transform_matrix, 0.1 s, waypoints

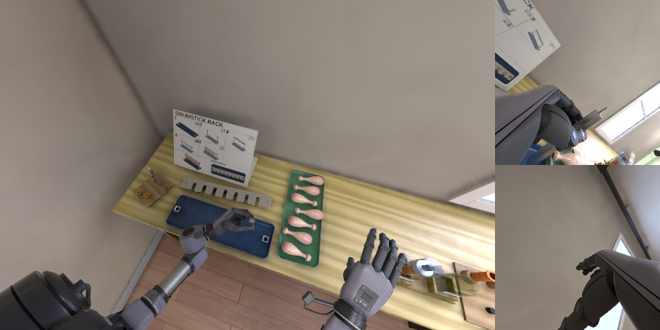R 447 -165 354, 89 -5 -45, 45 1 89, 96, tips 15 -12 123, 26 105 124, 5 106 125, -16 106 122, -40 102 103. L 383 133 182, 31 -95 6, -95 -31 -4, 8, tips 15 -35 124, 21 -58 126, 5 -59 125, -12 -43 56, -28 -40 51. Base. Camera 218 38 877, 45 30 -84, 55 -83 0
right matrix: 0.045 0.454 0.890 0.447 0.999 0.005 -0.053 -0.165 -0.029 0.891 -0.453 0.354; gripper: 0.096; thumb: 0.015 -0.012 0.123; index: 0.026 0.105 0.124; middle: 0.005 0.106 0.125; ring: -0.016 0.106 0.122; little: -0.040 0.102 0.103
left matrix: -0.055 -0.951 0.305 0.383 0.042 -0.308 -0.951 0.133 0.998 -0.039 0.057 0.182; gripper: 0.008; thumb: 0.015 -0.035 0.124; index: 0.021 -0.058 0.126; middle: 0.005 -0.059 0.125; ring: -0.012 -0.043 0.056; little: -0.028 -0.040 0.051
base: 0.000 0.000 0.000

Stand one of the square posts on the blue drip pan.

right matrix: 0.043 0.455 0.890 0.447 0.999 0.005 -0.051 -0.165 -0.028 0.891 -0.454 0.354
left matrix: -0.007 -0.962 0.273 0.397 0.011 -0.274 -0.962 0.083 1.000 -0.004 0.013 0.180; gripper: 0.000; thumb: 0.019 -0.058 0.115; index: 0.020 -0.045 0.121; middle: 0.005 -0.049 0.120
